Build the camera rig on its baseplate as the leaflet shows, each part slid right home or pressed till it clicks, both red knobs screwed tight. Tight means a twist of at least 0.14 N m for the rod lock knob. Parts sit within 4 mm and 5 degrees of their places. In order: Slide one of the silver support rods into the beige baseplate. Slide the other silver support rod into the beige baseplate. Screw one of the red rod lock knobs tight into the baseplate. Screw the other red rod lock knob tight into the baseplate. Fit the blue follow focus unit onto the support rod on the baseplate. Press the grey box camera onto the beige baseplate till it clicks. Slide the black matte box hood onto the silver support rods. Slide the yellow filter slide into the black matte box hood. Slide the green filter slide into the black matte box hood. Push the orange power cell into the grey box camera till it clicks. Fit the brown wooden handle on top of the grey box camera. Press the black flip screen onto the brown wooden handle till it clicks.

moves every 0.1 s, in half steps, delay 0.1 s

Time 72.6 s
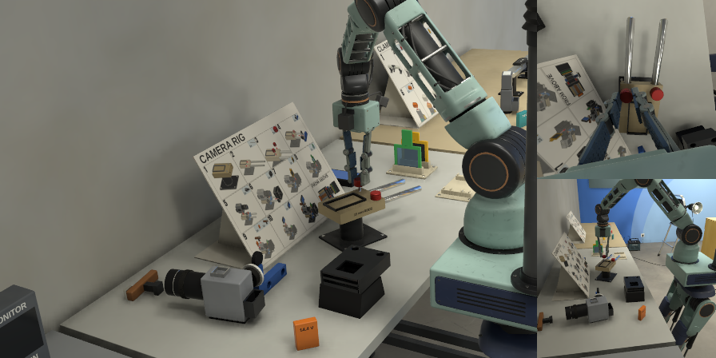C522 R537679696499600499577500436023e549564622

R498510501
R500510500
R500508500
R500506500
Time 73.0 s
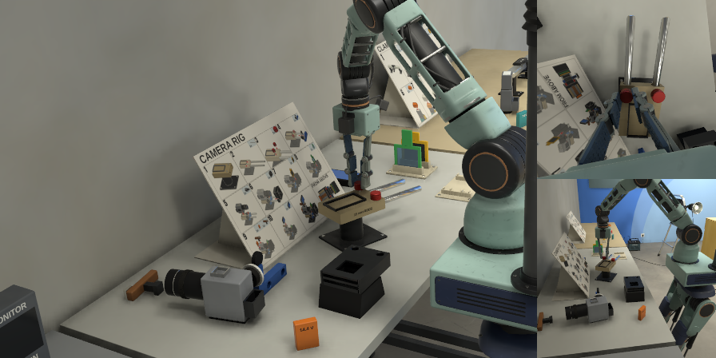C522 R537681696499600499577500436023e548565623

hold
hold
R500502500500550500500
R500502500500600500500
R500502500500616500500e464516486
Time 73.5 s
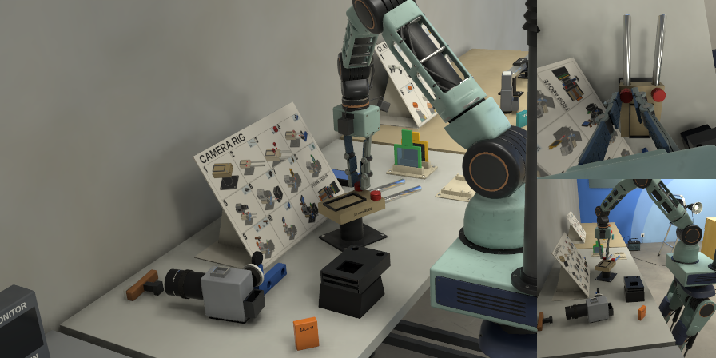C522 R537682696499600499566500425023e547565623

R500502500500618500500
R500502500500618500500
R500502500500618500500e460524483
R500502500500618500500
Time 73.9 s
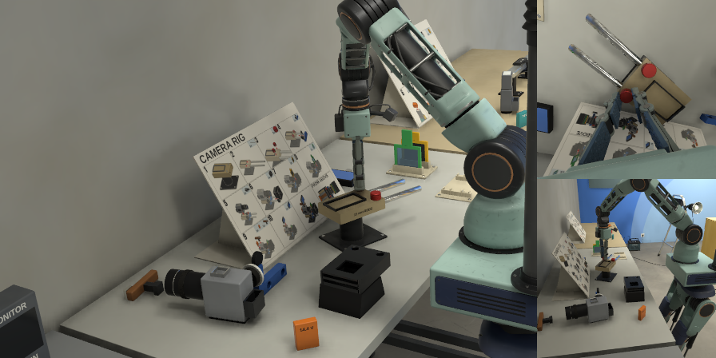C522 R537682696499600500484500401023e540569620

R500502500500620500500e457528483
R500502500500618500500
R500502500500616500500
R500502500500616500500e462536487
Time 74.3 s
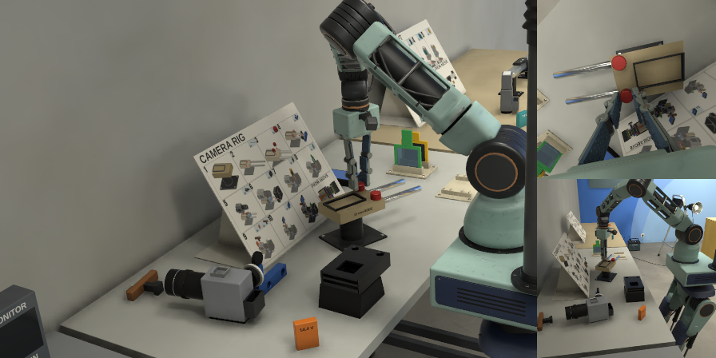C522 R536682696499600501413500451023e531574616

R501502502500618500500
R501502502500618500500
R501502502500618500500e466540492
R501502502500616500500
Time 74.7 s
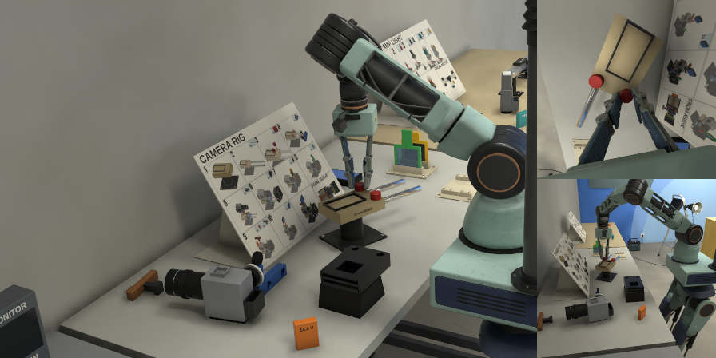C522 R536682696501600501407500537023e524582614

R501502502500618500500
R501502502500618500500e475540495
R501502502502620499500
R501502502502618499500e480538499
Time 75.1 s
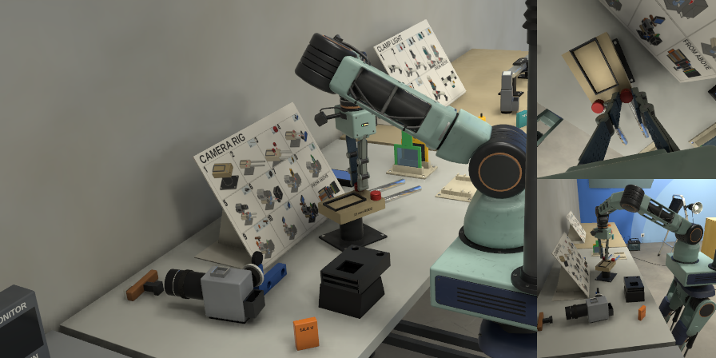C522 R536682696501600500470501595023e518590613

R501502502500618500500
R501502502500618500500e484534501
R501502502500618500500
R501502502500620500500e488534503
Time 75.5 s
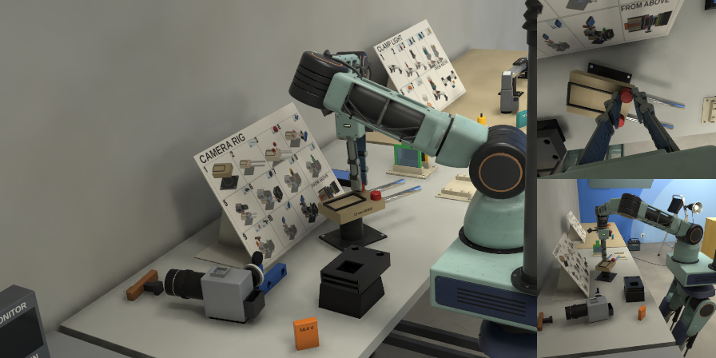C522 R536682696501600499554501584023e514598613

R501502502500610500511
R501502502500568500500
R501502502500524500500
R502500499
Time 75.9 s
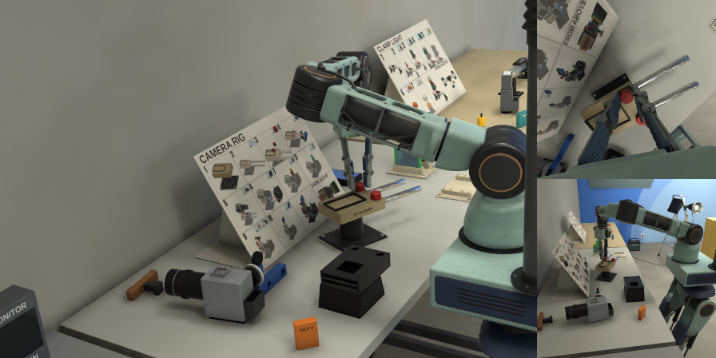C522 R536683696500600498596500528028e513603614

R502500499500492500500
R500500500500450500500e502494499
R500500500500406500500
R500500500500386500500e509472496
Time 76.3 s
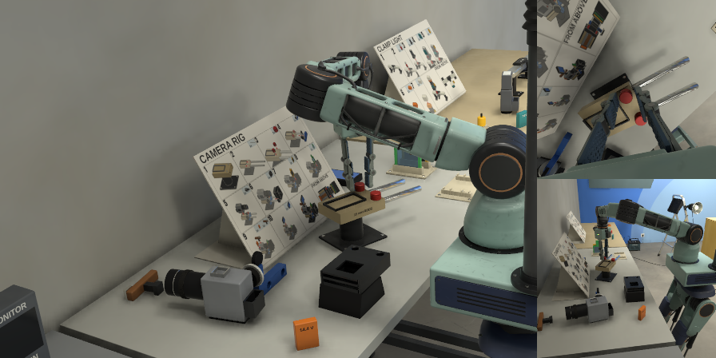C522 R536683696500600498592500539035e513602614

R500500500500382500500
R500500500502382499500e512470497
R500500500500382500500
R499500498500382500500e516468499
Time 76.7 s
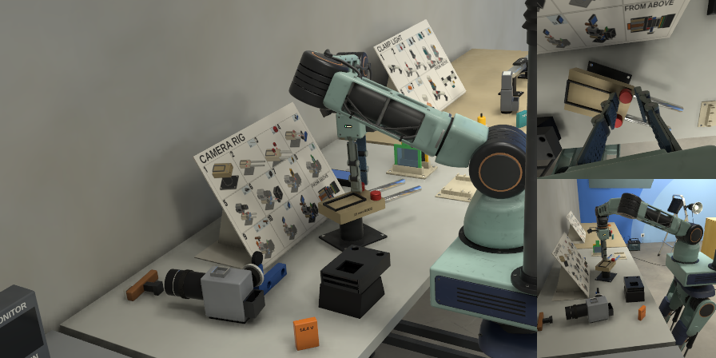C522 R536683696501600499540501592035e515596613

R500498500500382500500
R499498498500382500500e520466501
R500500500500384500500
R500500500500384500500
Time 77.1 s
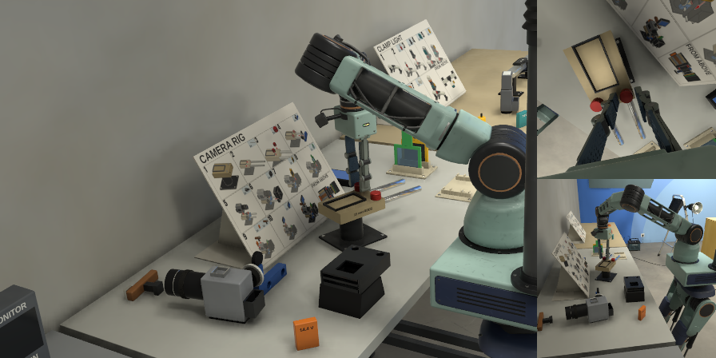C522 R536683696501600500453500588035e519588613

R500500500500382500500e527466508
R500500500500382500500
R500500500499382498500e530470509
R500498500499384498500
